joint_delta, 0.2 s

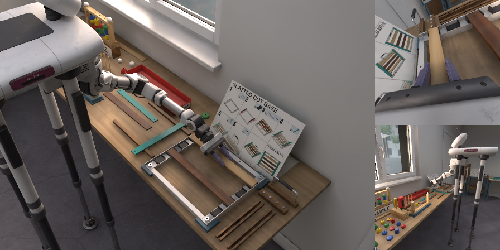R joints -23 57 104 101 123 24 12, 608 -460 47, 7 -86 -50, -99 0 -15, 37. Torso joints 657. Base. Camera -273 -1180 1310, 49 55 -68, 75 -66 0

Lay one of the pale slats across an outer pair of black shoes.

R514534520481398468516491 B500500500
